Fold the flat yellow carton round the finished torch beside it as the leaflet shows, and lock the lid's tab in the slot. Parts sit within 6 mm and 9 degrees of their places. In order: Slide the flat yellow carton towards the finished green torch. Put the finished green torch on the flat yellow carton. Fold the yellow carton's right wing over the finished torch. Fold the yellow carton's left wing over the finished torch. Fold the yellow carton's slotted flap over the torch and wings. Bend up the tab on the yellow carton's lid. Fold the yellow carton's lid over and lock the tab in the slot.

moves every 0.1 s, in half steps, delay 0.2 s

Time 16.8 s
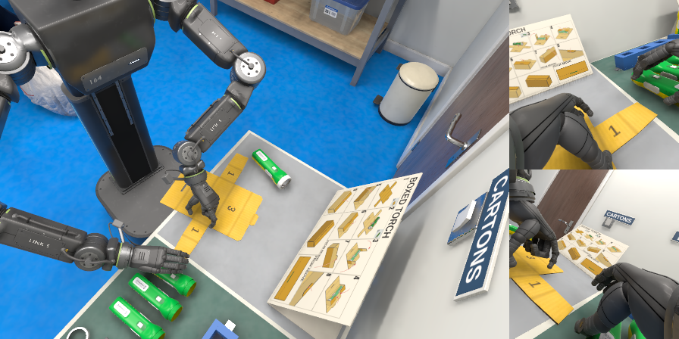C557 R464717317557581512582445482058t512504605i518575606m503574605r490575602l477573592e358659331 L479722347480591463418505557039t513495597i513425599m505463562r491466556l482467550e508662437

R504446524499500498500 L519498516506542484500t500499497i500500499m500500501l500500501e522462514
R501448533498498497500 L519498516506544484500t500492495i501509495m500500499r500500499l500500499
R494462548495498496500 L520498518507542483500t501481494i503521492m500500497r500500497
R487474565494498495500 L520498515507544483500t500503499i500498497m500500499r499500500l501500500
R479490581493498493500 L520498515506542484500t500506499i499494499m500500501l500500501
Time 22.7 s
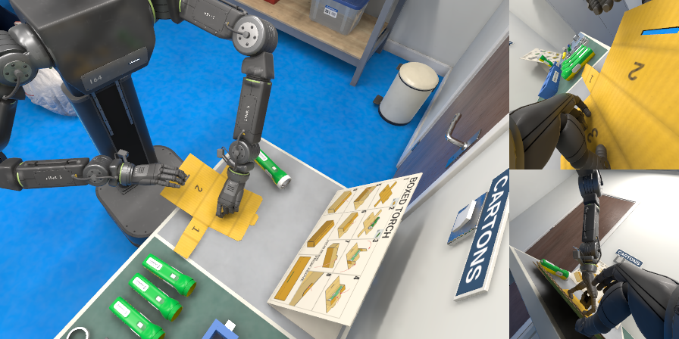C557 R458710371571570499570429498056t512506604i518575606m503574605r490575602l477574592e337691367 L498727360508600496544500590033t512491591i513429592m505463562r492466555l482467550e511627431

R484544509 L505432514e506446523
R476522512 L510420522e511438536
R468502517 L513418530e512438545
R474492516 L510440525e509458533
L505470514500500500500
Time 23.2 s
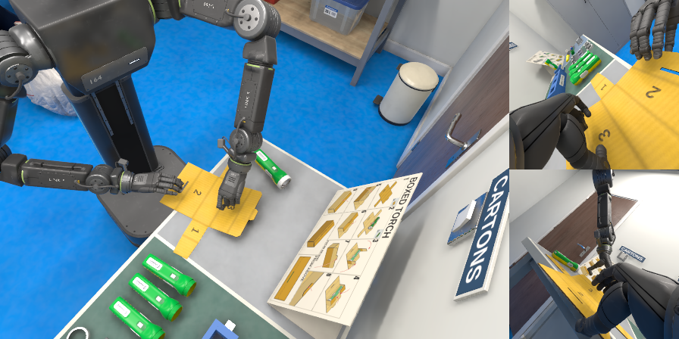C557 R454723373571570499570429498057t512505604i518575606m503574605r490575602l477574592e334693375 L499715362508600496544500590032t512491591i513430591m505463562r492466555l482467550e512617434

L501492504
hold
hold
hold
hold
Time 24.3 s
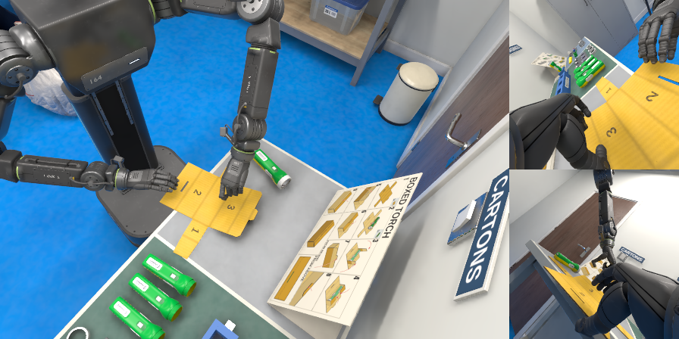C557 R451722375571571499571429498057t512505604i518575606m503574605r490575602l477574592e331692377 L500708365508600496544500590032t512491591i513430591m505463562r492466555l482467550e513611438

L499498498497500500500
L499492488493498500500
L503484473484496501500
L511474460475492503500
L523466450467488501500
L541458444462480498500
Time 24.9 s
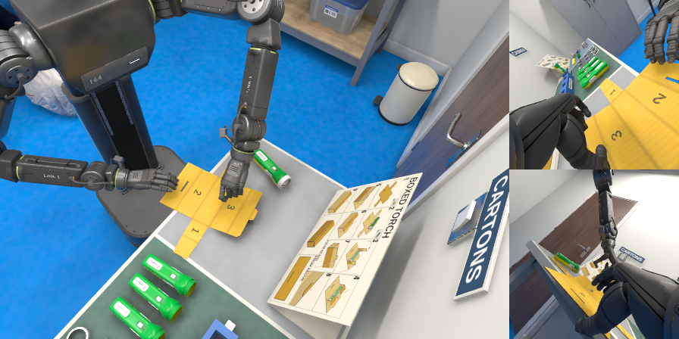C557 R451722375571571499571429498057t512505604i518575606m503574605r490575602l477574592e331692377 L500706362508599491543505590032t512491591i513430591m505463562r492466555l482467550e513612439

L564452445459472494500e525542536
L592450453462464488500e527550542
L620454472470456485500e530558553
L645464501482448481500e529562558
L661478534497444482500e527562569
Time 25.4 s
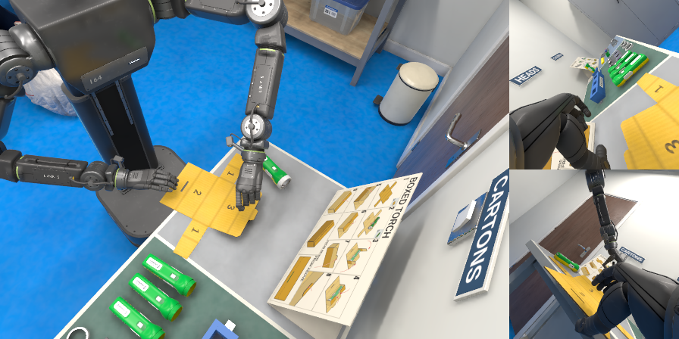C557 R451722375571571499571429498057t512505604i518575606m503574605r490575602l477574592e331692377 L513697349515593466527529592032t512491591i513430591m505463562r492466555l482467550e518619445

L666496569512446486500e524562573
L657514602528452495500e518560578
L637526629538462505500e513554578
L611532644542476515500e509550582
L582530652542490525500e504542583
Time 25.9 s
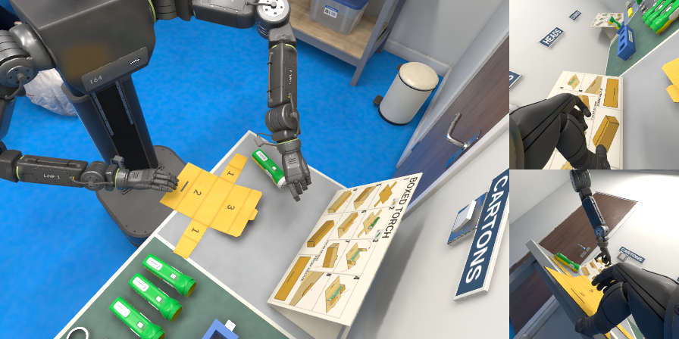C557 R451722375571571499571429498057t512505604i518575606m503574605r490575602l477574592e331692377 L550695363535592484491520598032t512491591i513430591m505463562r492466555l482467550e524634463

L554524647533506530500e500536580
L532508636524518534500e497528576
L516494621511528534500e493524571
L506482606500532532500
L500472588491534526500
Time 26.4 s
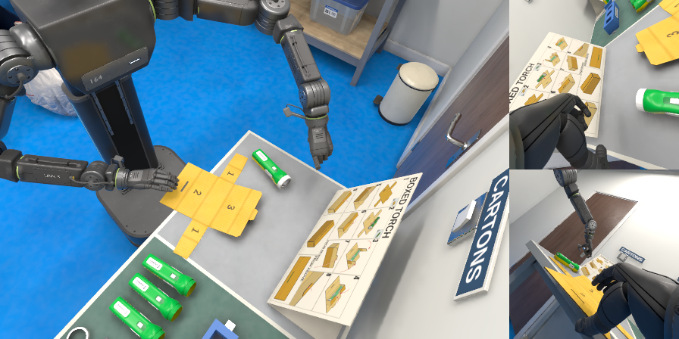C557 R451722375571571499571429498057t512505604i518575606m503574605r490575602l477574592e331692377 L562700392517598506491496599032t512491591i513430591m505463562r492466555l482467550e524640477

L499466572485532520500
L497464556483528514500
L499468540484522511500
L497476527487516506500
L498486514
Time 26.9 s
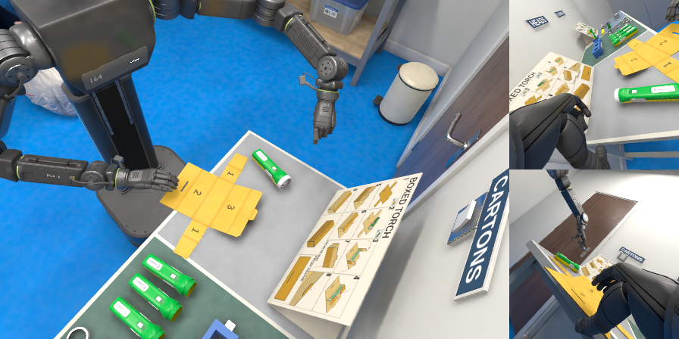C557 R451722375571571499571429498057t512505604i518575606m503574605r490575602l477574592e331692377 L562693410500600495515505599032t512491591i513430591m505463562r492466555l482467550e522642492

hold
hold
L497498500500500500500
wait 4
L496500498
hold
hold
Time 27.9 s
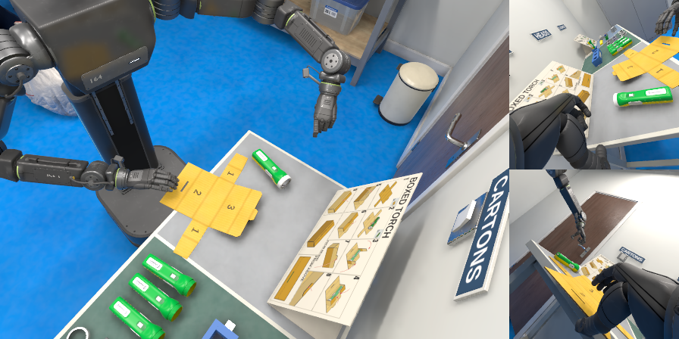C557 R451722375571571499571429498057t512505604i518575606m503574605r490575602l477574592e331692377 L562692411498600492519509598032t512491591i513430591m505463562r492466555l482467550e522642493

hold
R500470503498500501500
R506444505497498502500
R535428512494492509500
R566434517489486515500
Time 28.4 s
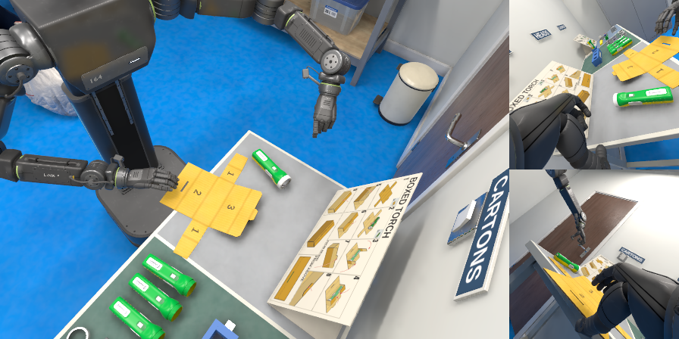C557 R451720375570571498571430499057t512505604i518575606m503574605r490575602l477574592e331692376 L562692411498600492519509598032t512491591i513430591m505463562r492466555l482467550e522642493

R595442521484482523500
R608450525482478527500
R613460529481476528500
R615470532481474528500
R615484532481474528500
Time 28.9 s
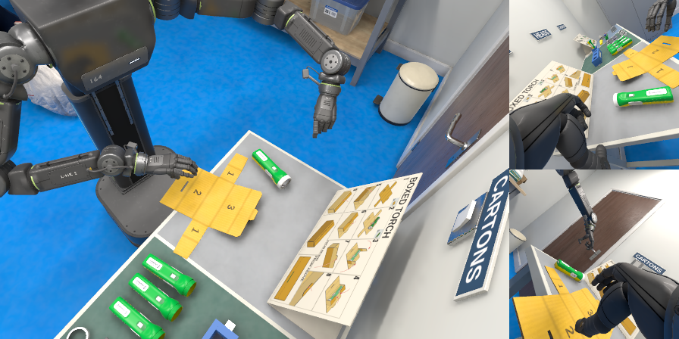C557 R470707380558581498580443515057t512505604i518575606m503574605r490575602l477574592e355689353 L562692411498600492519508598032t512491591i513430591m505463562r492466555l482467550e522642493

R615494532481476528500
R615502532479476529500
R616506533479476529500
R618508532482476530500
R618510532482476530500
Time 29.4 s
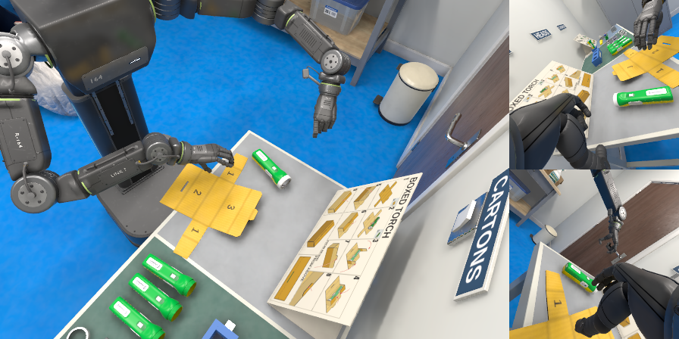C557 R492706385542591495586462535057t512505604i518575606m503574605r490575602l477574592e384682346 L562692411498600492519509598032t512491591i513430591m505463562r492466555l482467550e522642493

R618510532481476528500
R616510533481476528500
R616510533481476528500e648414589
R611508532481478525500e635420613
R578502524487484516500e593444594
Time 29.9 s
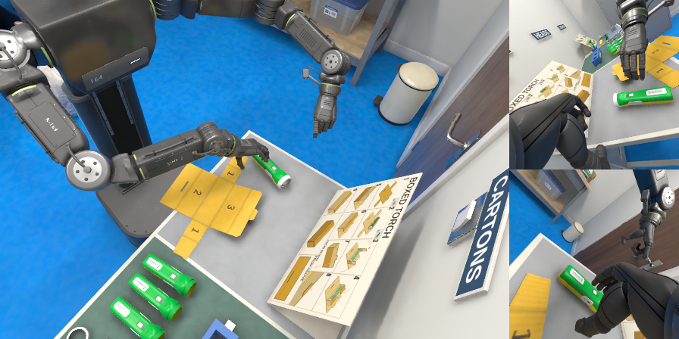C557 R517709392522597487583488554057t512505604i518575606m503574605r490575602l477574592e417668352 L562692411498600492519509598032t512491591i513430591m505463562r492466555l482467550e522642493

hold
R508496504
hold
hold
R500520503
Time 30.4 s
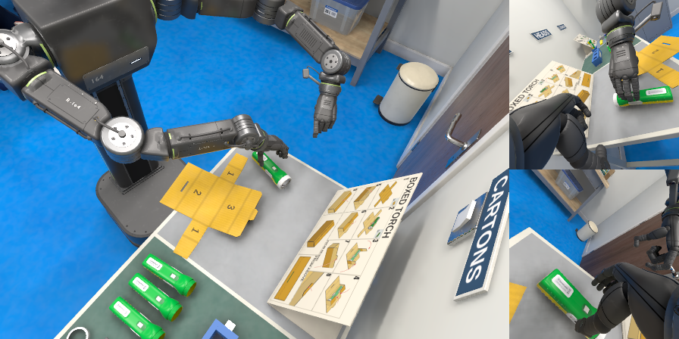C557 R529710395514597482579500562057t512505604i518575606m503574605r490575602l477574592e435657367 L562692411498600492519509598032t512491591i513430591m505463562r492466555l482467550e522642493

R502540506i500499500r500499500l500502500
R501550504t501504500m500499500
R500544503t500501500r500498500l500501500
R496538501t500503500
R496532501t500499500i500498500m500499500l500499500
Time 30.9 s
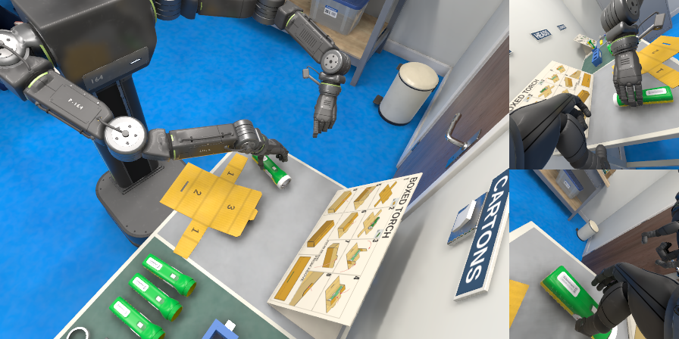C557 R530718396514597482579500562054t513507605i518574606m503574605r490574602l477576591e436661371 L562692411498600492519509598032t512491591i513430591m505463562r492466555l482467550e522642493

R496522501
Rl500501500
Rl499502499
Rt500503500i500499500m500497500r500497500l499501499
Rt500505500i500496500m500495500r500495500l500497500
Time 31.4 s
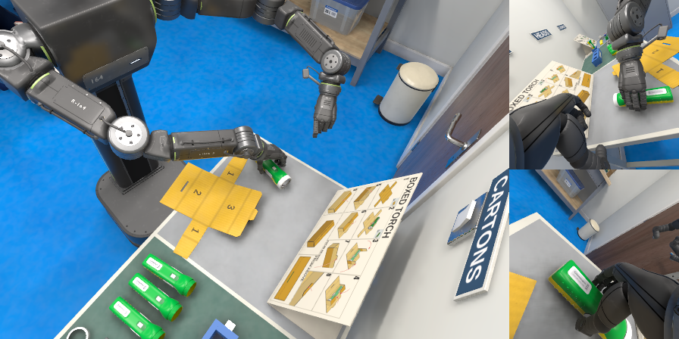C557 R530722396514597482579500562054t512506605i518572606m503573605r490573602l477573592e436663373 L562692411498600492519509598032t512491591i513430591m505463562r492466555l482467550e522642493

R496498501500498500500m500495500r500495500l500498499
Rt500505500i500496500m500495500r500495500
Rt500504500i500496500m500495500r500495500
Rt500504500i500495500m500495500r500495500l499498499
Rt500504500i500495500m500495500r500495500l500495500
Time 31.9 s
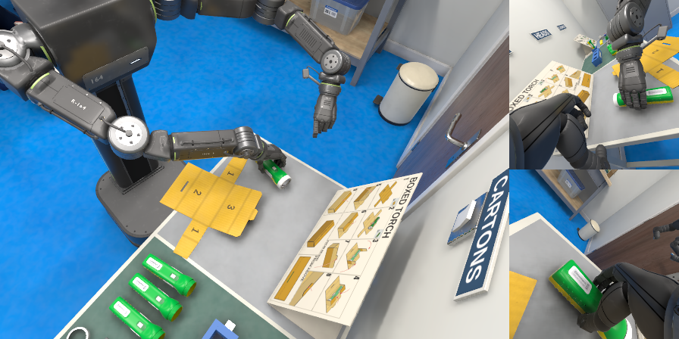C557 R530723396514597482578500563041t513512605i518567606m503566605r490566602l477570592e436663374 L562692411498600492519509598032t512491591i513430591m505463562r492466555l482467550e522642493

Rt500504500i500494500m500495500r500495500l500494500
Rt500504500i500494500m500495500r500495500l500494500
Rt500499500i500494500m500500499r500495500l500495500
Rt500507499i500497499m500499499r500499500l500494500
Rt501515497i500495498m500497499r500499499
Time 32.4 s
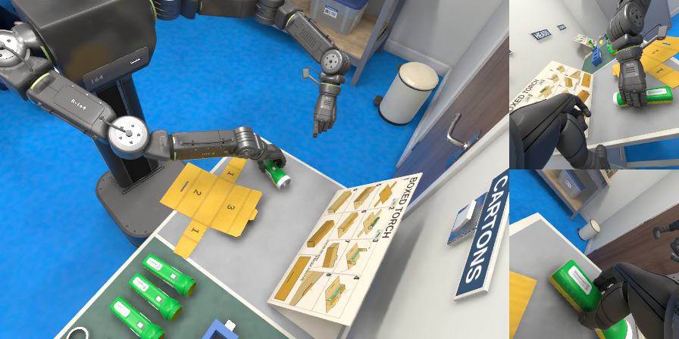C557 R530722396514597482578500563034t513514605i518561606m503561606r490560602l477562592e436663374 L562692411498600492519509598032t512491591i513430591m505463562r492466555l482467550e522642493

Rt501522495i500493498m500495499r500498499
Rt501520496i500491498
Ri500490498m500494499l500498500
hold
Rl500499500
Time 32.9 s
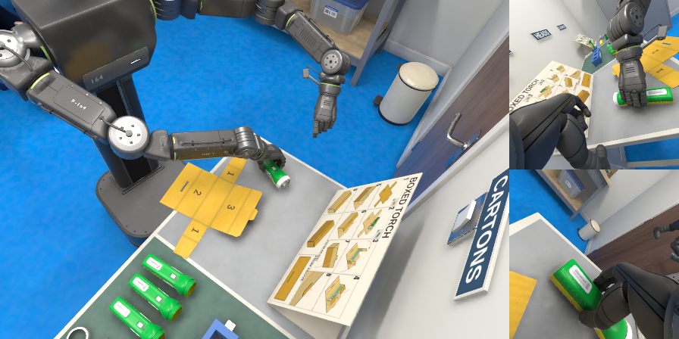C557 R530723396514597482578500563032t513516604i518561605m503561605r489560602l477557592e436663374 L562692411498600492519509598032t512491591i513430591m505463562r492466555l482467550e522642493

Rm500494498
hold
hold
hold
R494496499
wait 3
Rt499519496
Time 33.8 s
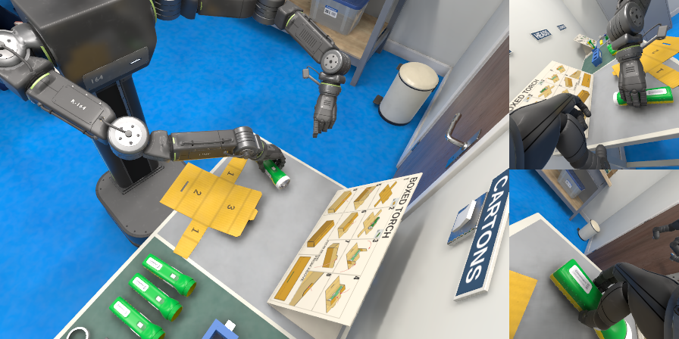C557 R530722396514597482578500563032t513516605i518561605m503560605r489560602l477556592e435663373 L562692411498600492519509598032t512491591i513430591m505463562r492466555l482467550e522642493

hold
R494488499499502498500
R492472496499504498500
R488456494500506500500
R484450491500508500500
R479452491500512500500
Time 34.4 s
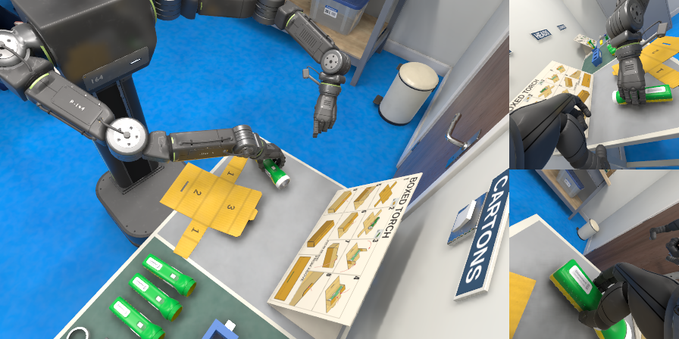C557 R530720395514597482579500561032t513516605i518561605m503560605r489560602l477556592e435662372 L562692411498600492519509598032t512491591i513430591m505463562r492466555l482467550e522642493

R472460485500518500500e482480457
R462470478500526500500
R454480469500534500500
R446488465500540500500
R442494462500542500500
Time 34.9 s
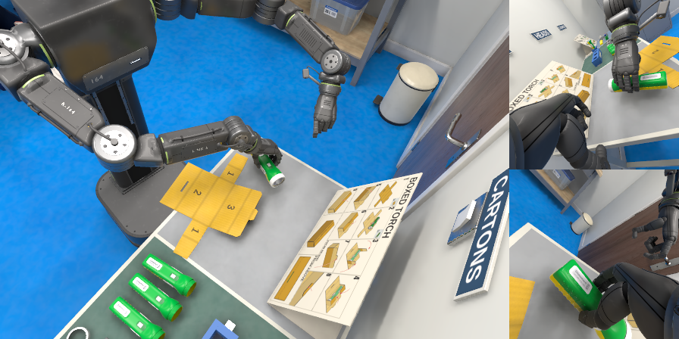C557 R523711391511597480588500548032t513516605i518561605m503560605r489560602l477556592e430658360 L562692411498600491519509598032t512491591i513430591m505463562r492466555l482467550e522642493

R439496462501544502500
R439496462500544500500
R441496461500544500500e463508468 L480504499498502501500t501505505i500495506
R441494461500544500500 L450516498497506502500t501508510i500490513
R441496461500544500500 L420528497495508503500t500513512i500486512
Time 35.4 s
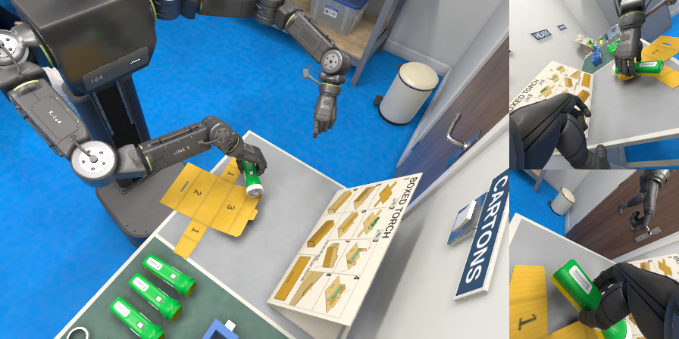C557 R512710384505597478598500521032t513516605i518561605m503560605r489560602l477556592e422661352 L562692411498600491519509598032t512492591i513430592m505463562r492466555l482467550e522642493

R441496461500546500500 L406532498493510505500t500514507i501488505
R441500461500544500500e471506479 L403534497492510506500i500493500
R442504462501542502500e477492477 L403536497493510507500t500504500
R445512463500540503500e482484478 L404536496493510507500t500502500i500499500
R448522463500540503500e486482480 L403536494495510506500
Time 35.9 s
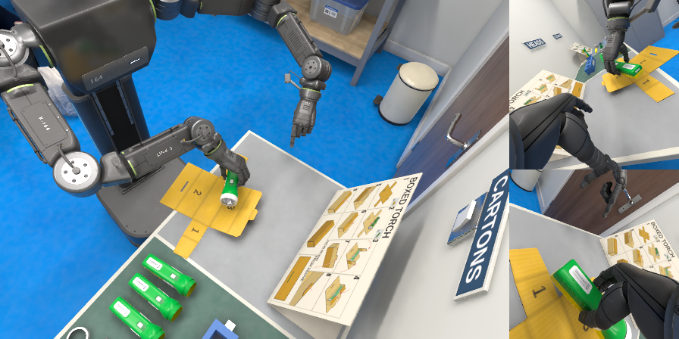C557 R500710375498597477599499488032t513516605i518561605m503560605r489560602l477556592e414663346 L545698410495599487525513596059t513509603i513411604m505463562r492466555l482467550e519644499

R450530467498538501500e490484485 L404534496493510505500t500501500
R453534467500536500500e487486485 L403536497493512505500
R461530476500528500500e490490490 L420528497495510506500
R475518486 L450516498496506505500
R488506494
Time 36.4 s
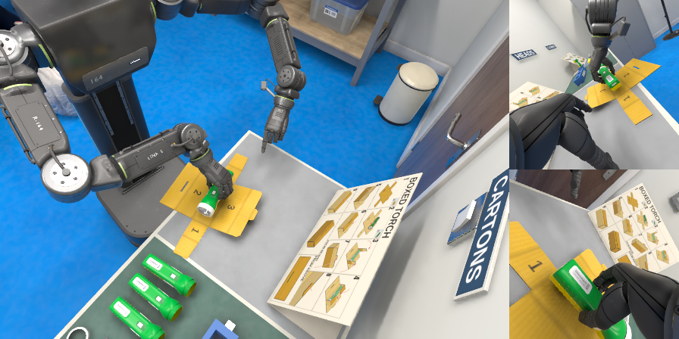C557 R489716368492597479592499461032t513516605i518561605m503560605r489560602l477556592e410660342 L525706409490598484531519593061t513510603i513411604m505463562r492466555l482467550e517645504

Rt498519495i499490498m501493498 L494500499
hold
hold
R498508501500496500500e503496500
R498518501500492500500e504494499
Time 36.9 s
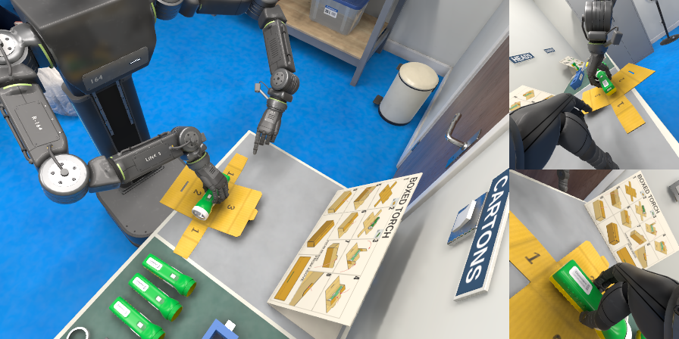C557 R487717366490597479590500457032t512516605i517560605m504560605r489560602l477556592e409659341 L521708409488598483532520592061t513510603i513411604m505463562r492466555l482467550e517646505

R498524501500490500500e507490500
R498520501t500514497i500493499m500495499r501498500e507490500
R498512501t500505500i500498500m500498500r500499500
Rt500499500i500501500m500501500r500501500l500501500
R497500500t500499500i500501500m500501500l500502500
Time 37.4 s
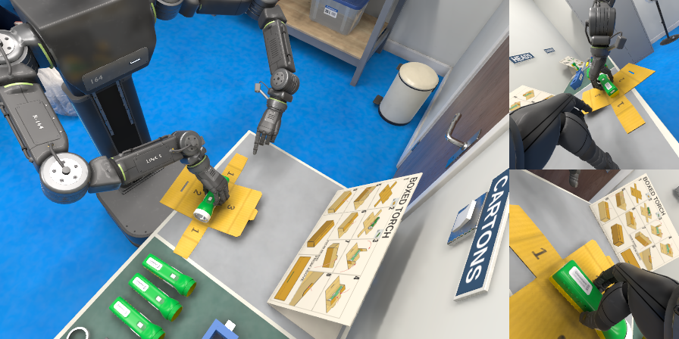C557 R487721366491597479592500461032t512515605i517560605m504560605r490560602l477556592e410658341 L521708409488598483532520592061t513510603i513411604m505463562r492466555l482467550e517647505

Rt500499500i500502500m500502500r500502500l500503500
Rt500498500i500502500m500503500r500503500l500503500
Rt500495500i500506500m500506500r500507500l500507500
Rt500491500i500511500m500511500r500511500l500516500
Rt501493500r500510500l501513500
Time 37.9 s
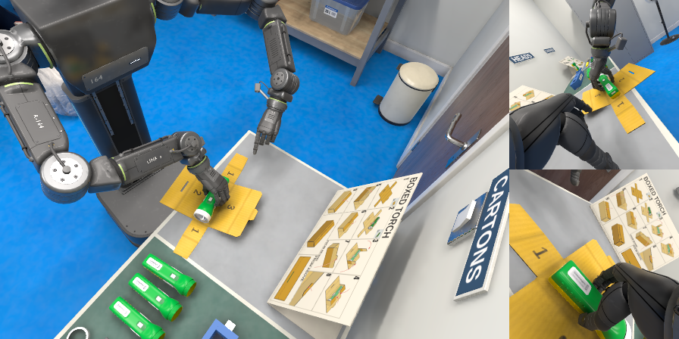C557 R487722366491597479592500461040t512511605i517564606m504565606r489564603l477561592e410657341 L521708409488598483532520592061t513510603i513411604m505463562r492466555l482467550e517646505

Rl501507500
Rt501499500
Rl500502500
hold
hold
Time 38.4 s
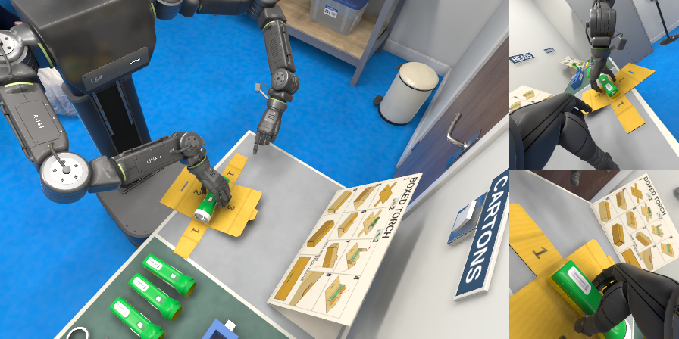C557 R487722366491597479592500461056t513505605i517573606m504573606r489574603l477574592e410657341 L521708409488598483532520592061t513510603i513411604m505463562r492466555l482467550e517647505

R498476501i500501500e507476495
R497452500t500498500i500502500m500502500r500502500l499503499e508450487
R493436490499498498500e502432479
R484438477499494496500t500496500i500504500m500504500r500504500l499505498e487426470
R471448455501488492500i500504500m500504500r500504500l500505498e450438457
R459456431504482488500t500497500i500504500m500504500e417450448 L492498496
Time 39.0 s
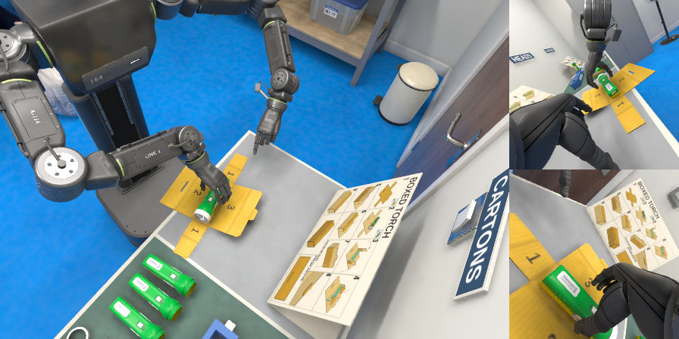C557 R487714366492597478592499462059t513503605i517575606m504575606r489576603l477576591e411651339 L521708409488598483532521592061t513510603i513411604m505463562r492466555l482467550e517646504

R446466409506476484500t500494500i500505500m500506500r500505500l500506497 L467500470494504499500
R439470396506472481500t500496500m500504500 L436504440488506501500
R435474389506470481500t500493499i500506499m500507500r500507500l499506497 L412506420484510501500
R435476387506470481500t500496499m500504499r500504499e364470473 L408506413484510501500
R438486390503470481500t500494499i500506499m500506500r500506499l499508496e380474486 L406508414484510501500
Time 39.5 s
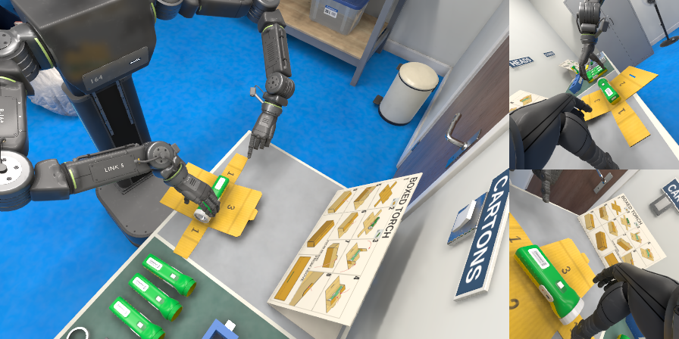C557 R478706349506598481597490476074t513496605i517583606m503582606r489583603l478580590e393641329 L515708402487597479534524591061t513510603i513411604m505463562r492466555l482467550e518648502

R441496395500472483500m500504500l499505497 L411510418484508501500
R445514404497474485500r500503500l499505497 L426518432486508500500
R452526414494476487500 L446526450488506501500
R469524441493484490500 L469536473e497528468
L485542489
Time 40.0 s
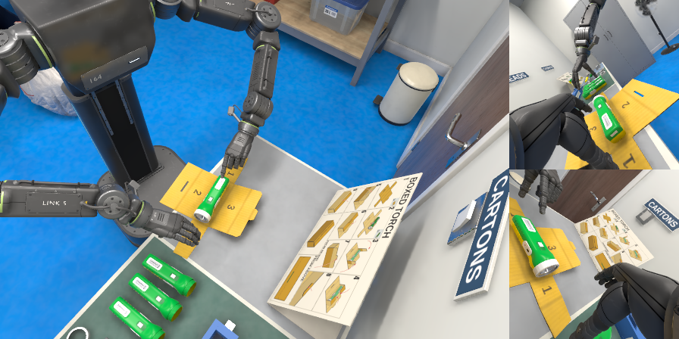C557 R465706324523596485597477499080t513490603i518589604m503589605r489590602l476588586e366635325 L496712384484594469541535585061t513510603i513411604m505463562r492466555l482467550e519657487

L494540499
L500530503
L500522503
L500516500
L498514501
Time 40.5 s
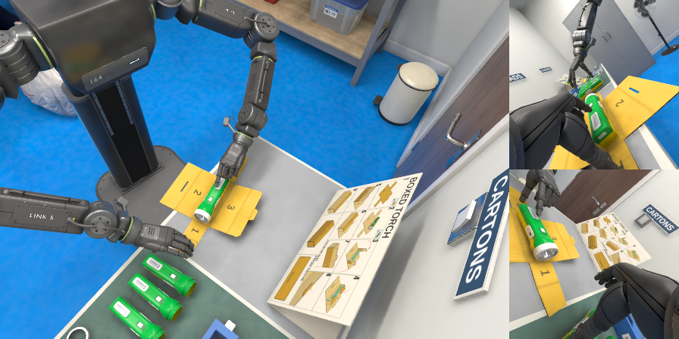C557 R463707320525595484597475503080t513489603i518589604m503589605r489590602l476588585e364636326 L494719382484593468541536584061t513510603i513411604m505463562r492466555l482467550e518662484

R498500501 L498512501
hold
hold
hold
hold
